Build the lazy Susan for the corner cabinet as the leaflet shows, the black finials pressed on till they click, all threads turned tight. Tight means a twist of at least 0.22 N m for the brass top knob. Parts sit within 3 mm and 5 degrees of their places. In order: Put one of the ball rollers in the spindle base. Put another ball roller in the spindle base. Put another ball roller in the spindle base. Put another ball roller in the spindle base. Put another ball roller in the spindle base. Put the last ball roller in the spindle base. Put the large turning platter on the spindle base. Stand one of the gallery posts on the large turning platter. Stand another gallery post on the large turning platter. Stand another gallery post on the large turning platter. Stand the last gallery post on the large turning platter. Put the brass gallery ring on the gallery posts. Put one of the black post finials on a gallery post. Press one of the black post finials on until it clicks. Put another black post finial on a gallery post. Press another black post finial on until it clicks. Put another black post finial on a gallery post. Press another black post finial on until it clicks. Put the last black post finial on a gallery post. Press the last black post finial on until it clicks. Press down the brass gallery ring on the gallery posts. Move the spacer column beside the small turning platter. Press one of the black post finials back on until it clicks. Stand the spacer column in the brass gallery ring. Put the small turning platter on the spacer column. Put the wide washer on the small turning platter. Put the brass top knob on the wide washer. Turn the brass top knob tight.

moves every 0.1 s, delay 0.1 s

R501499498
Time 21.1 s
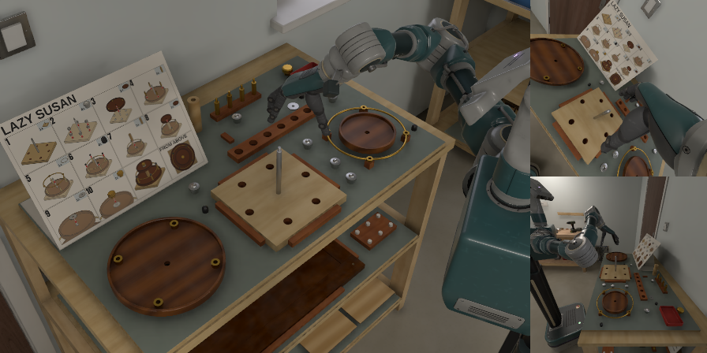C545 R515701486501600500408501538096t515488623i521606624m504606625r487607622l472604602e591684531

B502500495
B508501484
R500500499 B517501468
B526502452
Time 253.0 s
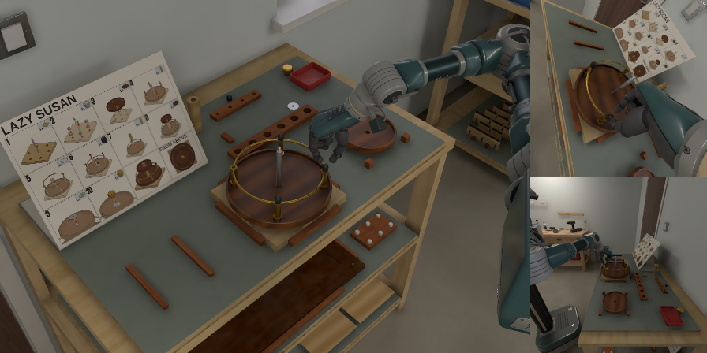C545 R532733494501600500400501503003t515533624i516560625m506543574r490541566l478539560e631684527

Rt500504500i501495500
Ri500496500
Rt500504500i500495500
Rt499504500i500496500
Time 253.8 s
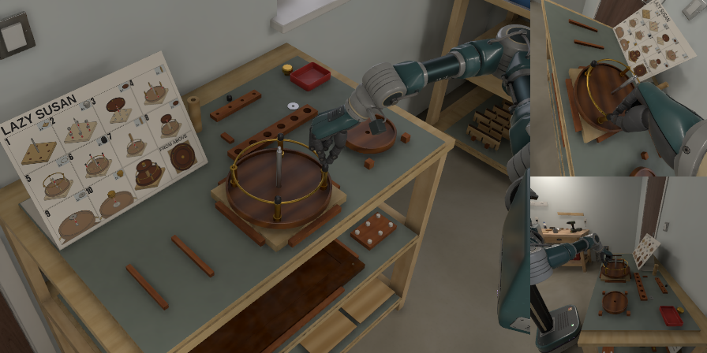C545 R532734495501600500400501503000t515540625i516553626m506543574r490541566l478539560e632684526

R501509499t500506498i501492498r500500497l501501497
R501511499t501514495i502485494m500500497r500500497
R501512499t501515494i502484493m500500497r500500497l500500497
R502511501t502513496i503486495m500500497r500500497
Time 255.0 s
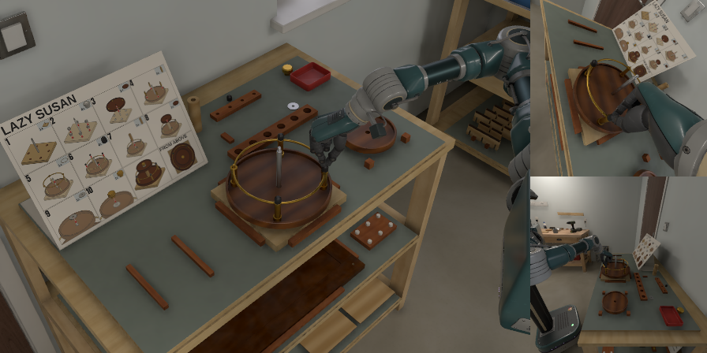C545 R531736495499600501400499503000t513540624i517549625m506544566r490542559l478541554e632685527

R503511499t503509497i501492497m500500501r500499500l501500500
Rt503508498i501494498m500499502r500499502l501499502
Rm500499503
Rr500500502
Rt503507498i501496498m500500502r500500502l500500502
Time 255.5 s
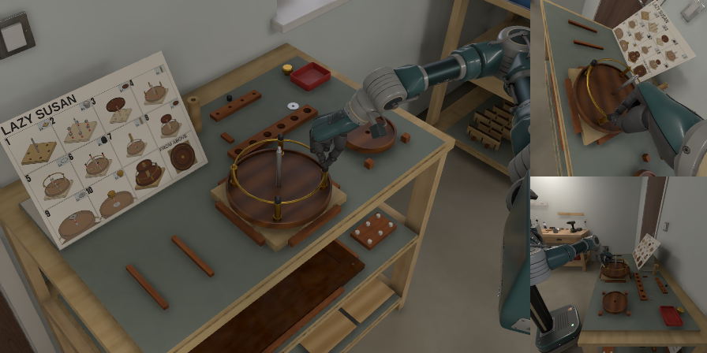C545 R531736495499600501400499503000t513539624i517549625m506544568r490541561l479540555e632685526

R502506499t502506498i500497499m500500502
R502497499t502501499i499503500m500500503r500500502l500500502
R502493499t502495500i498513502m500500504r500499503l500500502
R501494499t502493500i498514501m500500504r500499503
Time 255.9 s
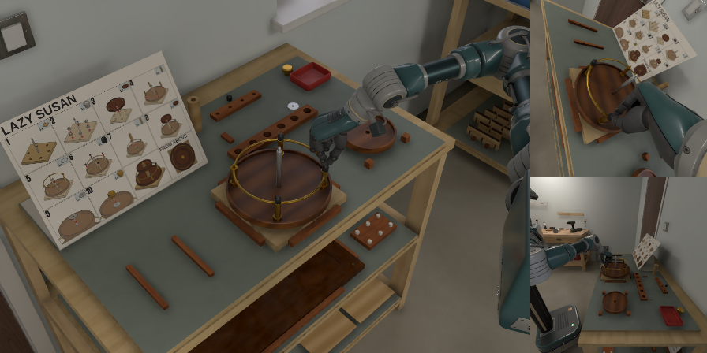C545 R532735495500600500400500503000t513539624i517550625m506543570r490541563l479540557e632685526

R501496498r500500502l500500502
Ri499505498r500500501
R500493498i500501499
R500481498l501499501
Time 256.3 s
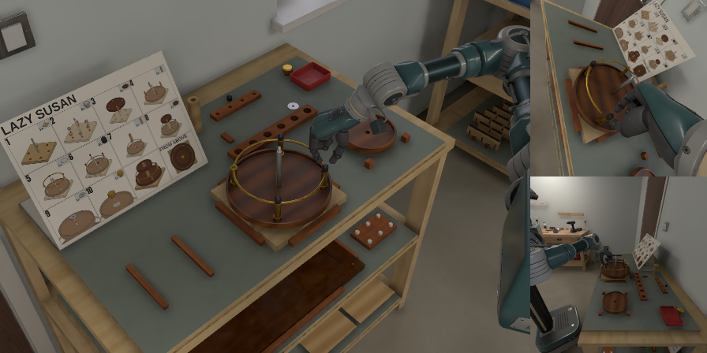C545 R532734495501600500400501503005t515532624i515562625m506544574r490540566l478540559e632685526

R501474498
R501474498
R501480499
R500490499
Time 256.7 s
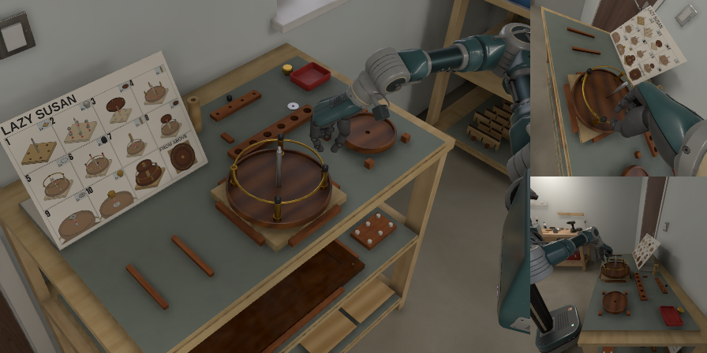C545 R532725495500600500400500503005t515532624i515561625m506544574r490540566l479539560e632683526

hold
hold
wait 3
B500498506
B501494516
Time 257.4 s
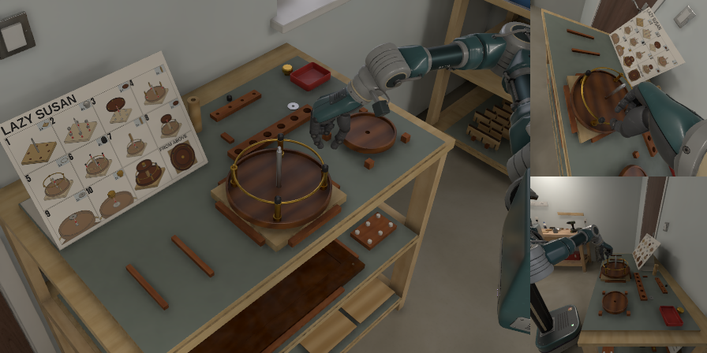C545 R532723495501600500400501503005t515532624i515561625m506544574r490540566l479539560e631683526

B501489529
B502484540
B503480550
B504476559
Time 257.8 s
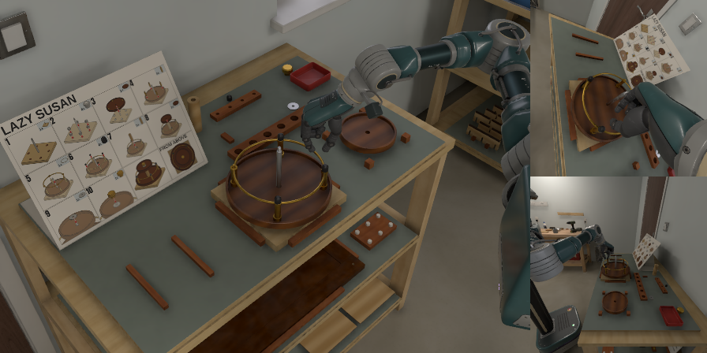C545 R525723491500600500400500496005t515532624i515561625m506544574r490540566l479539560e623683531

B504473567
B504471573
B505470577
B506469580
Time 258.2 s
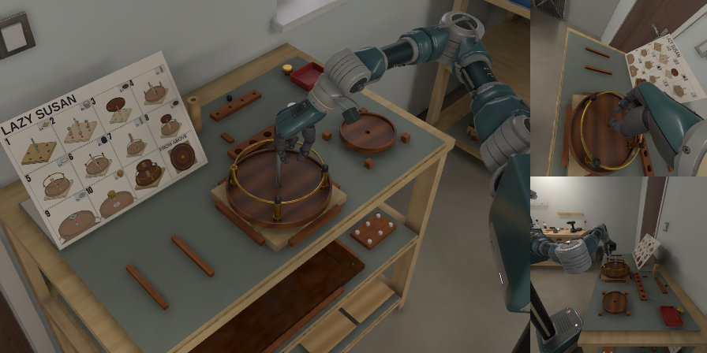C545 R511723482500600500403501477005t515532624i515561625m506544574r490540566l479539560e599683539

B506468581
B505469580
B505470577
B504472572
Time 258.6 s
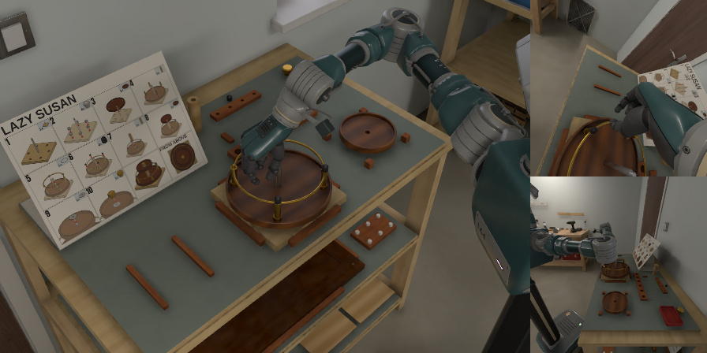C545 R495723466500600501411501454005t515532624i515561625m506544574r490540566l479539560e567683542

B504474566
B503477558
B503480549
B502484539
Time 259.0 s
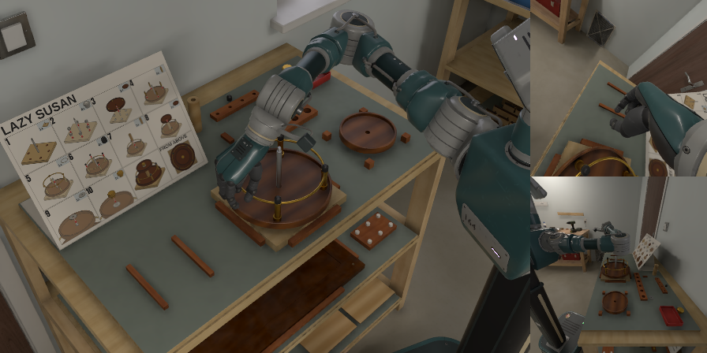C545 R485723451500600501422501438005t515532624i515561625m506544574r490540566l479539560e541683539

B502489528
B501494516
hold
hold
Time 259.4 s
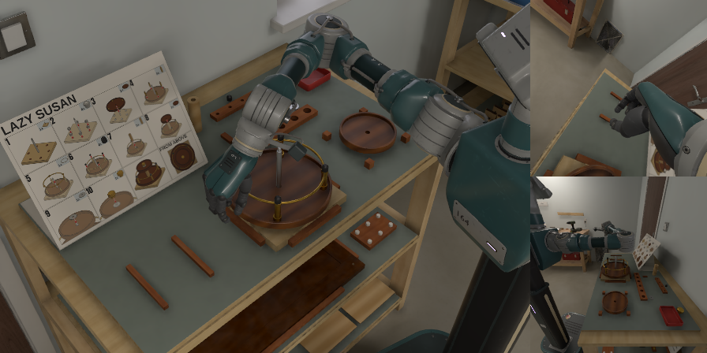C545 R482723443500600501428501431005t515532624i515561625m506544574r490540566l479539560e530683536

hold
hold
hold
R501488502500501500500t500495500i500505500
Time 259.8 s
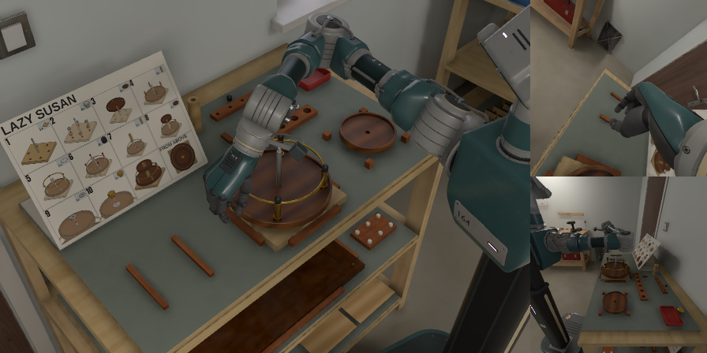C545 R482723443500600501428500431005t515532624i515561625m506544574r490540566l479539560e530683536

R502478507500504500500t500494500i500506500
R501484517500510500500
R500498528500516500500
R499506534500518500500
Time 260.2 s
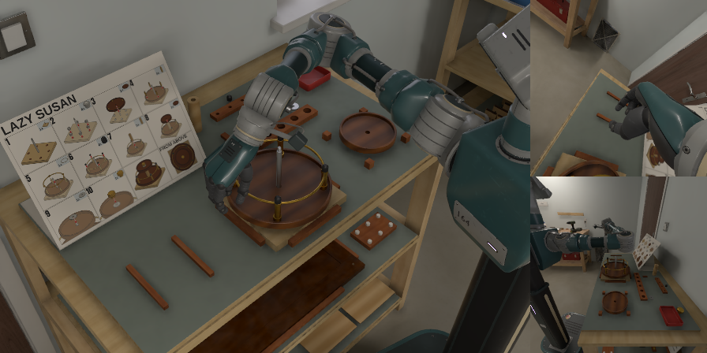C545 R482717445500600500425500434012t515528624i516566625m506544574r490540566l479539560e531683538

R499508535500519500500
R499509534500519500500
R499509533501519500500
R500509534501519500500
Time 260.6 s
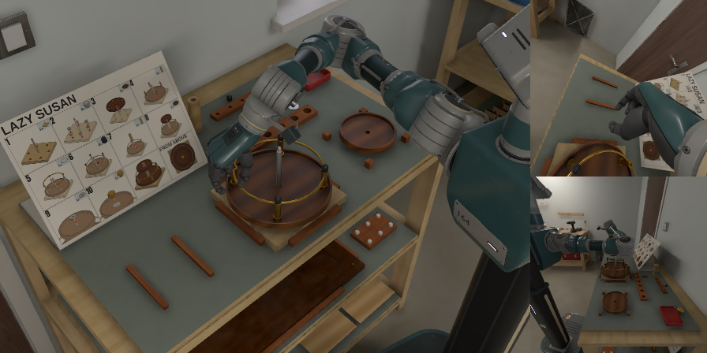C545 R481720461500600500409500460014t515526624i516567625m506544574r490540566l479539560e540688544

R500509534500519500500
R499508534500519500500
R499508534501519500500e517513506
R499509534501519500500e516512506
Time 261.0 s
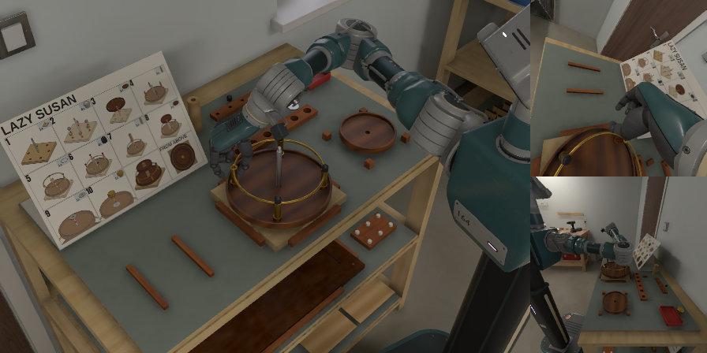C545 R479724476500600500401500486014t515526624i516567625m506544574r490540566l479539560e548692548

R499508534500519500500
R500509534500520500500
R499508534500520501500
R499509534501519500500
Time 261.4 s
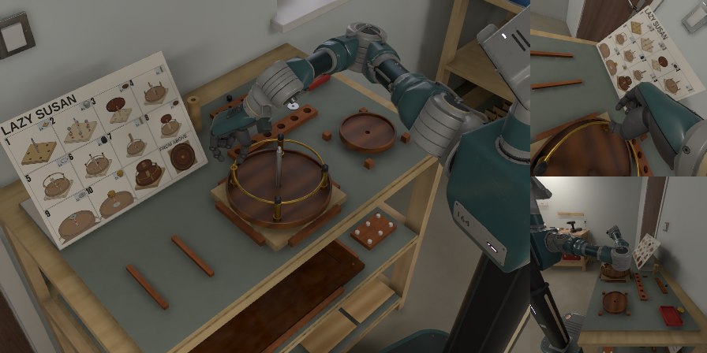C545 R478728491500600500401500515014t515526624i516567625m506544574r490540566l479539560e555696550

R499509534501519500500
R499508534500519500500e512506503
R499508534500519500500e510507502
R499508534501519500500e508504502
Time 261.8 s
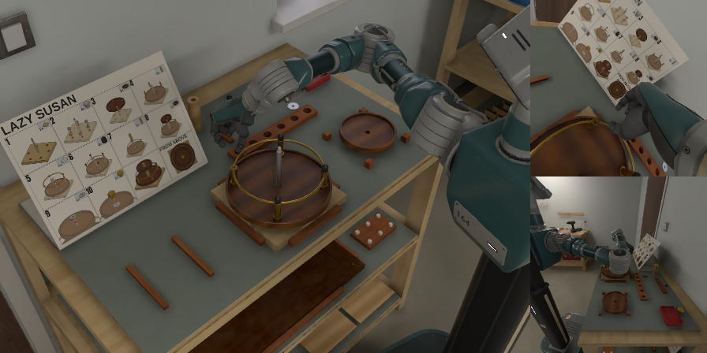C545 R477732503500600500408500539014t515526624i516567625m506544574r490540566l479539560e560698552

R499509533501519500500e505502501
R499509533500519500500e505502501
R499509534500519500500e504500501
R499509535500519500500e504501501
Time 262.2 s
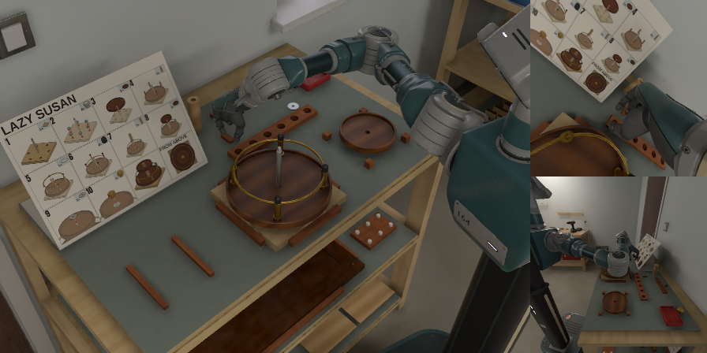C545 R476736520500600500424500565014t515526624i516567625m506544574r490540566l479539560e562699552

R499508534501519500500e500500500
R499508534501519500500e499499500
R499508533501519500500e496499499
R499508534500519500500
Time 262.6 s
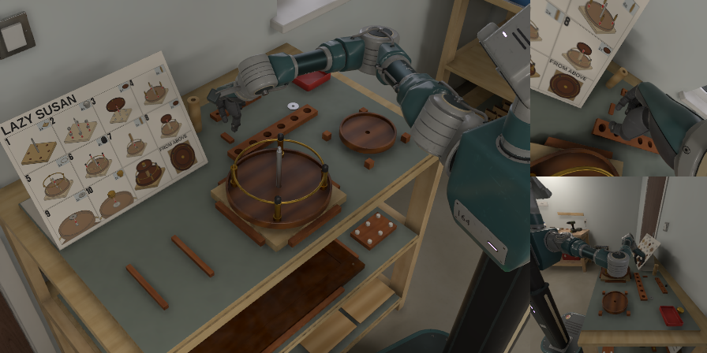C545 R475739533500600500443500582014t515526624i516567625m506544574r490540566l479539560e563699552

R499508534500519501500
R499509534500519500500
R499509533500519500500
R498509533501519500500e488498497
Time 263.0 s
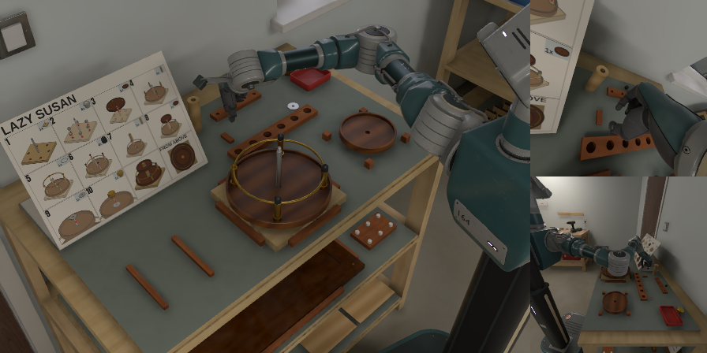C545 R474744549500600499471501596014t515526624i516567625m506544574r490540566l479539560e561698552

R499508534501519500500e489498497
R499508533500519500500e486496496
R499508533500519500500e483495495
R499508533501519501500
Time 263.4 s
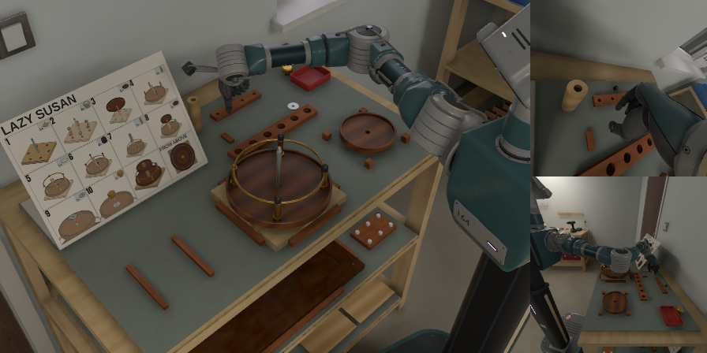C545 R472748564500600499499501600014t515526624i516567625m506544574r490540566l479539560e556697551

R499508534501519500500
R499509534500519500500
R499509533500519500500
R500508533501519500500
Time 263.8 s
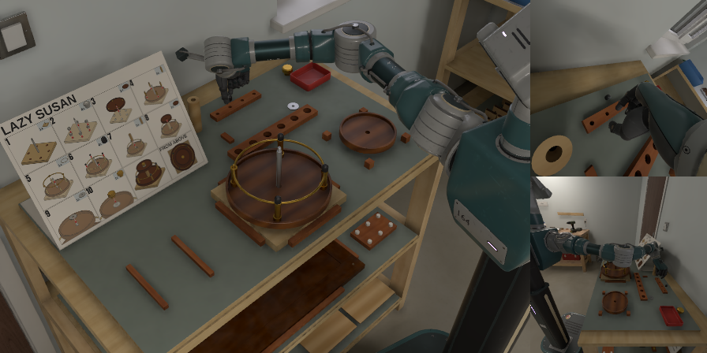C545 R471752579500600499527501596014t515526624i516567625m506544574r490540566l479539560e548694548

R500507531501517500500
R499508523501513501500
R500508514501509501500
R502505505
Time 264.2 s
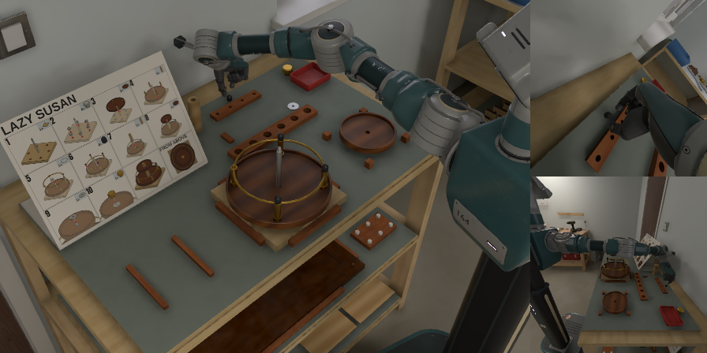C545 R470756592500600500549500587014t515526624i516567625m506544574r490540566l479539560e535689541

hold
R503499499
hold
hold
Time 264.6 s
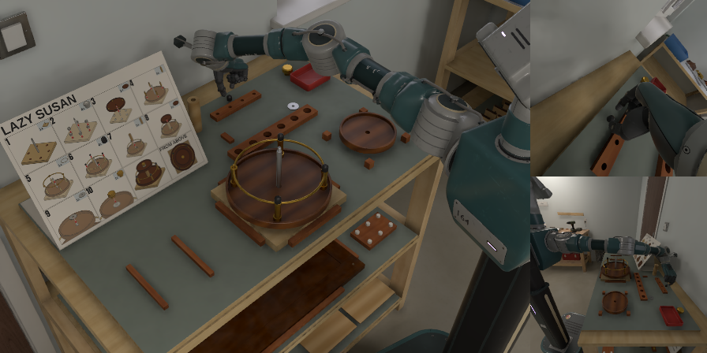C545 R470758593500600500552500585014t515526624i516567625m506544574r490540566l479539560e532689539

hold
R503498498
hold
R503500498
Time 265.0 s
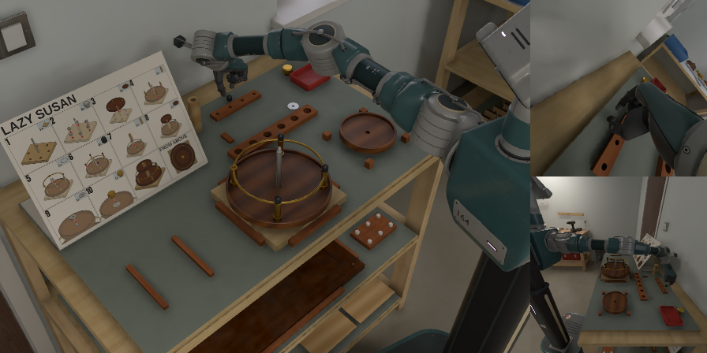C545 R469758593500600500552500585014t515526624i516567625m506544574r490540566l479539560e532689539

R503506498
R504511497
R504513497
R504512498
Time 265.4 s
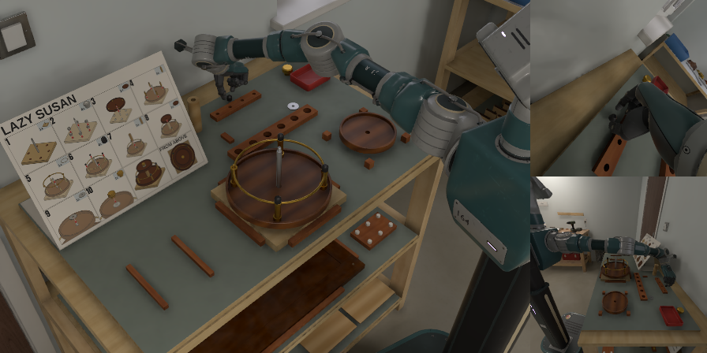C545 R470761593500600500552500585014t515526624i516567625m506544574r490540566l479539560e532690538

R503507499
hold
Ri499501500
hold
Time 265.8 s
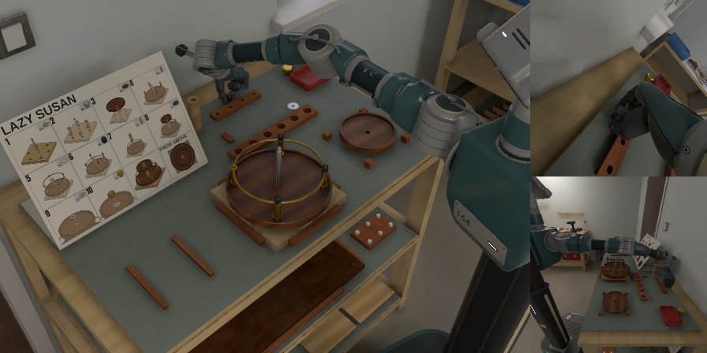C545 R470764593500600501552500585014t515526624i515567625m506544574r490540566l479539560e531691537

hold
Rt500505500i500496500
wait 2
Rt500504500i500494500
Rt500504500
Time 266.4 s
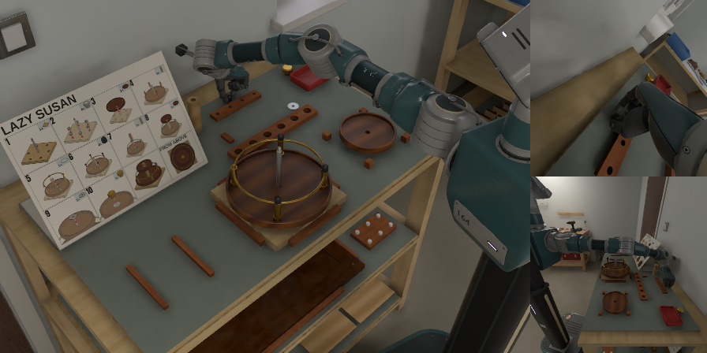C545 R470764593500600501552499585009t515530624i515565626m506543574r490540566l479539560e531691537

Ri501494500
Rt500504500i501492499
Rt500504500i501491499
R502501496499500500500t500502500i501491499
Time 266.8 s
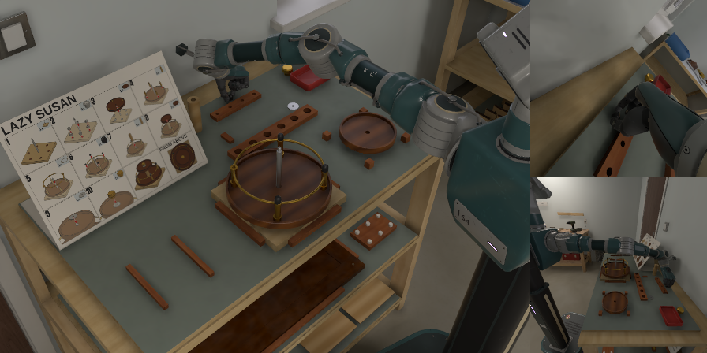C545 R470764594500600501552499585004t515534624i515563627m506543574r490540566l479539560e531691537

Rt500503499i501492498l500500499
R501501496t501508497i502487496m500500497r500500498l500500498
Rt501513495i502484493r500500497l500500497
R501494496i503484494m500500497l501500497
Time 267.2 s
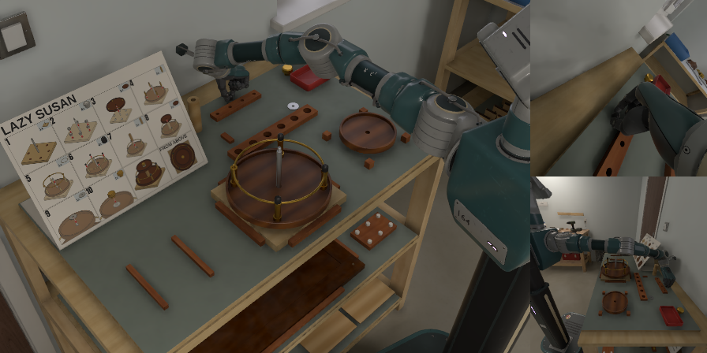C545 R470764594500600501553499585002t515535624i515561627m506544574r490540565l479539559e531691537

R501481496t501514496i503484495m500500497r500500497
R503469492500496500500t501514496i502486496m500500497r500500497l501501497
R505464483500490500500m500500497
R506468476500485500500m500500497r500500497l500500498
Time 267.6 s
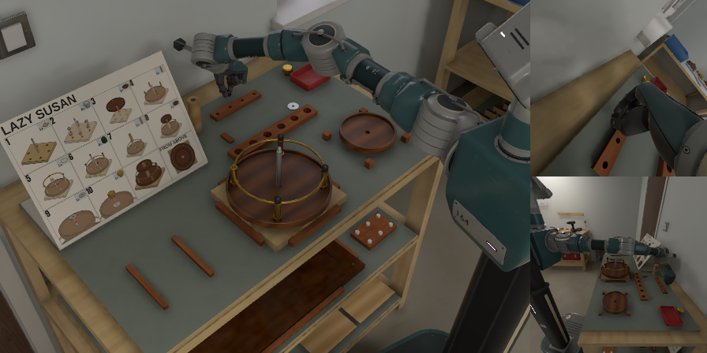C545 R470757592500600500550499586002t515535624i516559626m506544570r490540562l479539556e534690540

R505478473500482500500m500500497r500500497l500500498
R504487471500481500500
R503490470500481500500t502514495m500500497r499501498l500501498
R503491470500481500500
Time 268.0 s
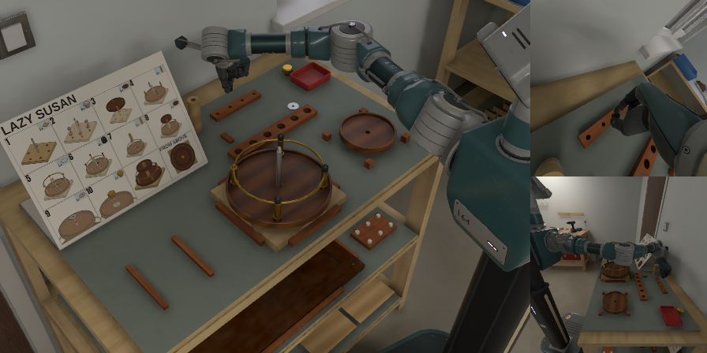C545 R471748583500600500532500595002t515535624i516559626m506544567r491540559l479539553e548694548

R503492471500481500500
R504492471500481500500t501513496i502487496m500501498r500501499l500501499
R504492471500481500500t501509497i501491497
R503492471500481500500t501507498i501493498m500501500r500502500l500501500
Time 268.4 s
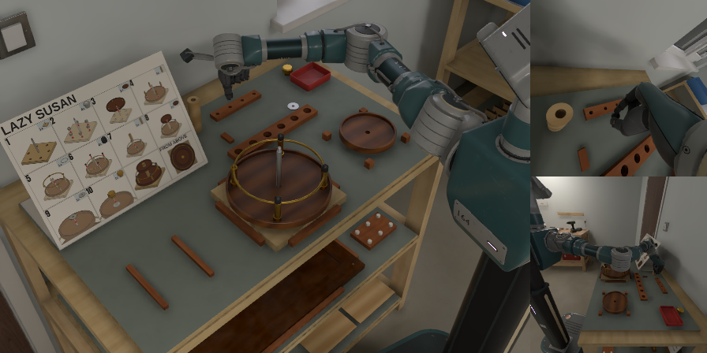C545 R472744569500600501501499600002t515535624i516559626m507544564r490541557l479541552e557696551

R503492471499481500500t501508498m500500501r500501501l500500501
R503492471499481499500m500499502
R503492471500481500500r500500501
R502492471500481500500
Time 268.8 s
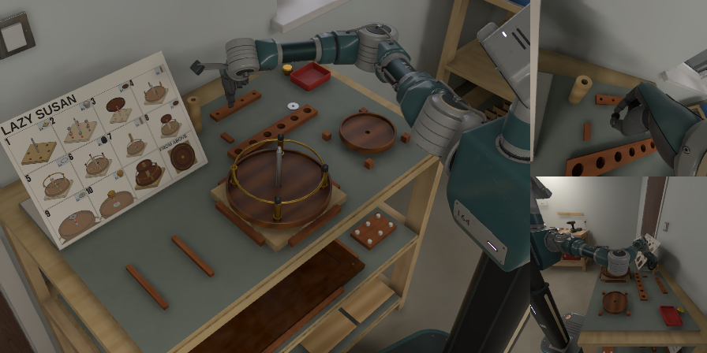C545 R474741557500600500473500596003t515534624i516559626m507545564r490542558l478541552e562697553

R503492471500481500500
R503492471500481500500
R503492471500481500500
R503492471499481500500e505504500
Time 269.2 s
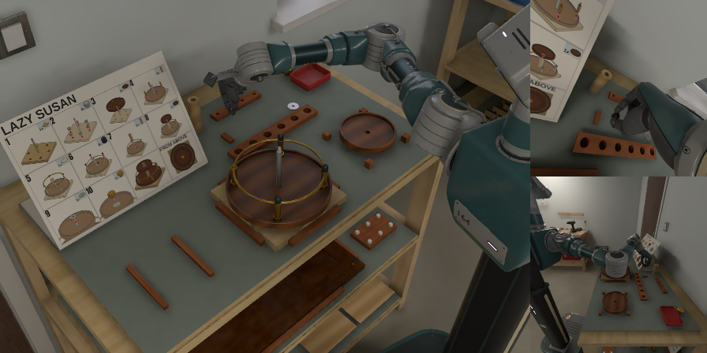C545 R475738545500600501447499585002t515534625i515559626m507544565r490542558l478541552e566698554

R502492471499481500500e505506500
R502492471500481500500
R503493471500481500500
R503493471500482500500
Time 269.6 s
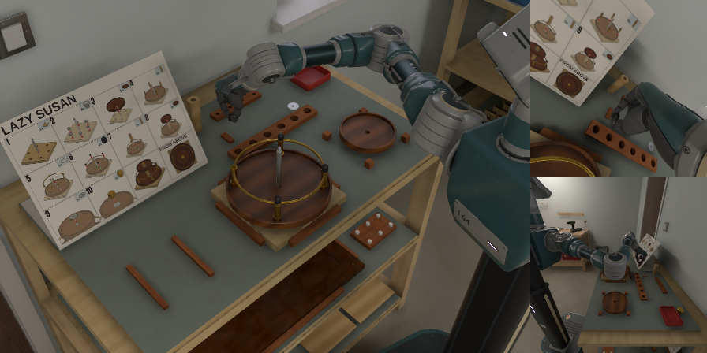C545 R476735533500600501426500567002t515534625i515559626m507544565r490542558l478541552e568699554

R503492472500482500500
R503492471500481500500e501503500
R503492471499481500500e501505500
R502492471499481500500
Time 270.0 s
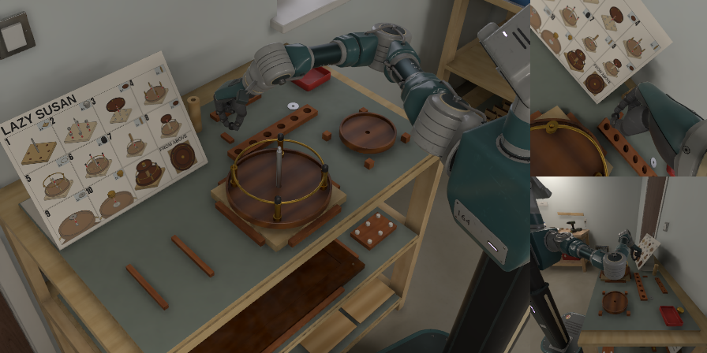C545 R477732523500600501412500548002t515534625i515559626m507544565r490542558l478541552e569699554

R502492471500481500500
R503493470500481500500
R503493470500481500500
R502496471500481500500
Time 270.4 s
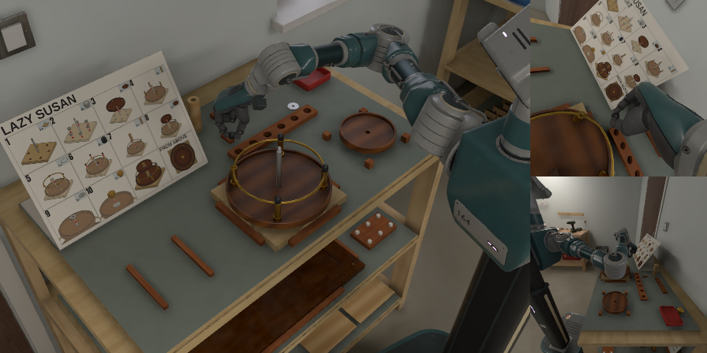C545 R478729511500600501402500521002t515534625i515559626m507544565r490542558l478541552e568699554

R502503473500482500500e497502500
R503511478499486500500
R502518487499492500500
R501517495
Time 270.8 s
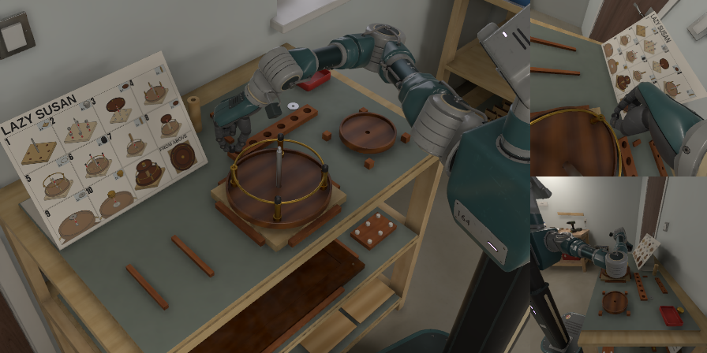C545 R479730498500600500400500493002t515534625i515559626m507544565r490542558l478541552e565699553

R501509499500499500500
hold
hold
R501500499
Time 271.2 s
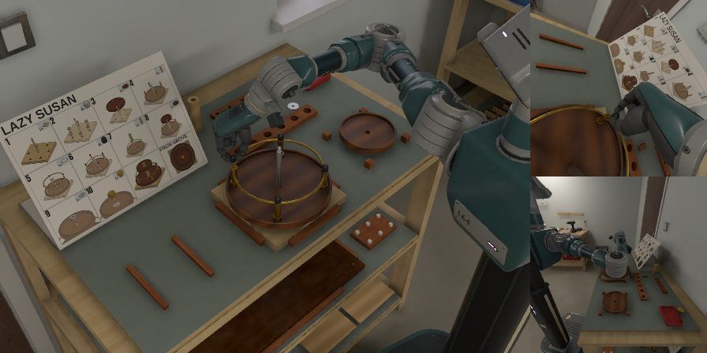C545 R479735497500600500401500490002t515534625i515559626m507544565r490542558l478541552e566698553

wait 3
R501500498500500499500
R501501497500500497500
R500502497500500496500
R500502497500500496500
